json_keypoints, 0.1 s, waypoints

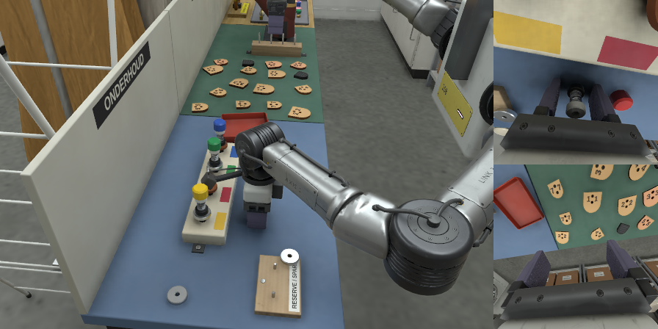R 529 -227 242, 0 0 -100, 0 -100 0, 94. L 531 293 13, 0 0 -100, 0 -100 0, 49. Camera 497 900 608, 8 -79 -61, -99 -10 1
{"right": {"points": [528.5, -227.5, 362.2, 528.6, -170.5, 242.2, 528.5, -284.5, 242.2]}, "left": {"points": [531.1, 292.3, 132.8, 531.2, 258.0, 12.7, 531.0, 327.4, 13.0]}}

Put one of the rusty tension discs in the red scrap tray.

{"right": {"points": [528.8, -226.8, 361.9, 528.9, -169.8, 241.9, 528.8, -283.8, 241.9]}, "left": {"points": [530.8, 292.1, 158.3, 531.1, 257.8, 38.2, 530.8, 327.2, 38.4]}}
